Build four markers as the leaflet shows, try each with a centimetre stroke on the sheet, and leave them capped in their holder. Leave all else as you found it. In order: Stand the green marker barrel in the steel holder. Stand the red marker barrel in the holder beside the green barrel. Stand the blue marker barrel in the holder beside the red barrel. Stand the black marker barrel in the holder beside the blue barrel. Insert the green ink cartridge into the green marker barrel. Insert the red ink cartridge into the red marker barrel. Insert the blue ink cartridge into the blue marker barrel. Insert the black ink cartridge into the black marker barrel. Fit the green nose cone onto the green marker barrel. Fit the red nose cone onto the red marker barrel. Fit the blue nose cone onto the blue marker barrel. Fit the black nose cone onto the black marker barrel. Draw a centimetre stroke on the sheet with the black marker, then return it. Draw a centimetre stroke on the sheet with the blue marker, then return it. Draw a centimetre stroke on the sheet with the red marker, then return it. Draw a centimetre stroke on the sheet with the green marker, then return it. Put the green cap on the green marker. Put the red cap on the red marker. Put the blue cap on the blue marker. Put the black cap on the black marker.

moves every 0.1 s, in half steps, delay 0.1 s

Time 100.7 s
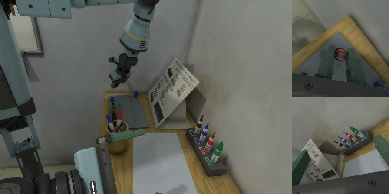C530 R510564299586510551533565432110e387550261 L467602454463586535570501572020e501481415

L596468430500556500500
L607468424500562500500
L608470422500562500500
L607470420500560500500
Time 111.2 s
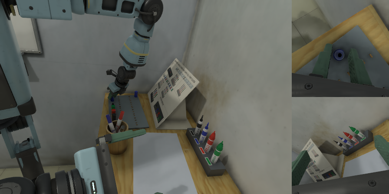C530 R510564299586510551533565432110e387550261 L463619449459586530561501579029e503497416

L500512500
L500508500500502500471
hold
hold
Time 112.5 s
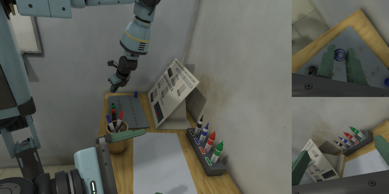C530 R510564299586510551533565432110e387550261 L467604447463587533568501573020e502481415

L592470438500564500500e493462491
L598474435500568500500e494472493
L598474435500568500500
L598476434500568500500
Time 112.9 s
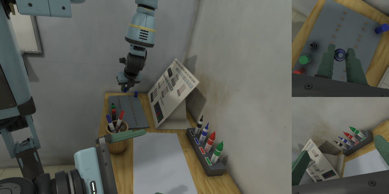C530 R510564299586510551533565432110e387550261 L489595432484586548595501530020e500470413

L597476433501566498500
L597476431501566498500
L600478430500568500500
L601480428500568500500
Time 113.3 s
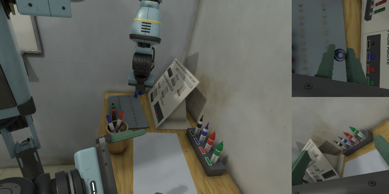C530 R510564299586510551533565432110e387550261 L507591420506586550599501487020e500468411

L602480426498568499500
L600482426498566499500e502500496
L599484427498568499500
L597486427500568500500
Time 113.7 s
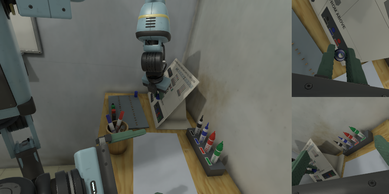C530 R510564299586510551533565432110e387550261 L529587404529587541580502440020e501468409

L595486428500568500500
L593488427498568499500
L593490427498568499500
L593490427500568500500
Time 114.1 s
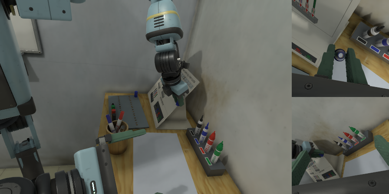C530 R510564299586510551533565432110e387550261 L550584388544587521541501409020e503468406

L590492428500566500500
L581496433498560499500
L568506442498552499500e523526473
L544522464498532499500e517538490
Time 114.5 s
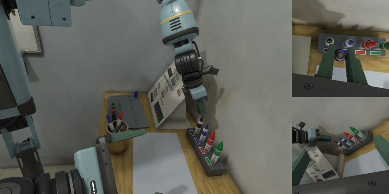C530 R510564299586510551533565432110e387550261 L569583373549587498494501400020e507471400

L522534484498516499500
L508526497
hold
L498500499
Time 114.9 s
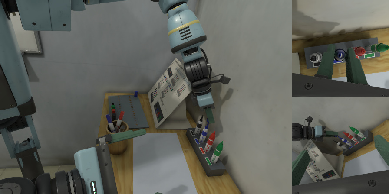C530 R511564299586510551533565432110e387550261 L575588368548587489477500403020e510478399

hold
hold
L499506502
L497514501
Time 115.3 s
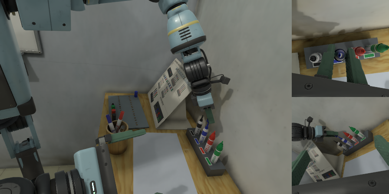C530 R510564299586510551533565432110e387550261 L575588368548587489478500403020e510478399

L498520499502500501500
L501524498
L500528500
L499528502
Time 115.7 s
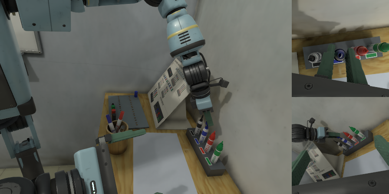C530 R510564299586510551533565432110e387550261 L575593367548587490478501402020e511484401

L500520500
L500512500
hold
L500502500500500500510
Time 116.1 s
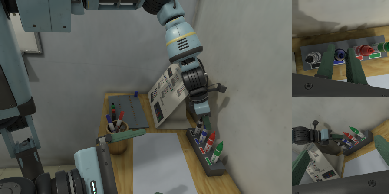C530 R510564299586510551533565432110e387550261 L575596368548587490478501403020e510487402

L500502500500500500506
hold
hold
hold
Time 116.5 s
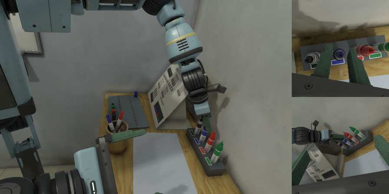C530 R510564299586510551533565432110e387550261 L575597368548587490478501403026e510488402

hold
L500500500500500500474
hold
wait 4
L500506500
